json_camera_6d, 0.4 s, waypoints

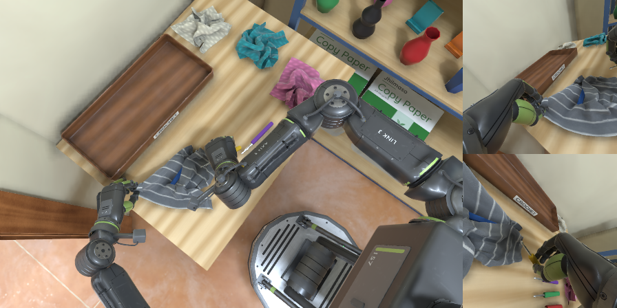R -24 6 891, 20 5 98, -50 -86 14, 7, tips 15 37 124, 21 60 125, 4 58 125, -13 55 121, -27 56 109. L -262 103 863, 23 -8 97, 27 96 2, 0, tips 16 -44 122, 21 -57 125, 4 -54 124, -12 -52 122, -27 -54 109. Base. Camera 933, 1 -25 -97
{"right": {"position": [-0.024, 0.006, 0.891], "rotation": [-0.845, 0.514, 0.147, -0.495, -0.857, 0.144], "gripper": 0.007, "thumb": [0.015, 0.037, 0.124], "index": [0.021, 0.060, 0.125], "middle": [0.004, 0.058, 0.125], "ring": [-0.013, 0.055, 0.121], "little": [-0.027, 0.056, 0.109]}, "left": {"position": [-0.262, 0.103, 0.863], "rotation": [0.936, -0.254, -0.242, 0.266, 0.964, 0.018], "gripper": 0.000, "thumb": [0.016, -0.044, 0.122], "index": [0.021, -0.057, 0.125], "middle": [0.004, -0.054, 0.124], "ring": [-0.012, -0.052, 0.122], "little": [-0.027, -0.054, 0.109]}, "base": [0.000, 0.000, 0.000]}

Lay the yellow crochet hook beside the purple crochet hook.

{"right": {"position": [0.009, -0.032, 0.907], "rotation": [-0.771, 0.624, 0.123, -0.610, -0.781, 0.135], "gripper": 0.000, "thumb": [0.016, 0.042, 0.122], "index": [0.021, 0.055, 0.124], "middle": [0.004, 0.057, 0.124], "ring": [-0.013, 0.054, 0.121], "little": [-0.027, 0.055, 0.109]}, "left": {"position": [-0.262, 0.103, 0.863], "rotation": [0.937, -0.254, -0.242, 0.266, 0.964, 0.018], "gripper": 0.000, "thumb": [0.017, -0.051, 0.119], "index": [0.020, -0.051, 0.123], "middle": [0.004, -0.053, 0.123], "ring": [-0.012, -0.053, 0.122], "little": [-0.027, -0.053, 0.109]}, "base": [0.000, 0.000, 0.000]}
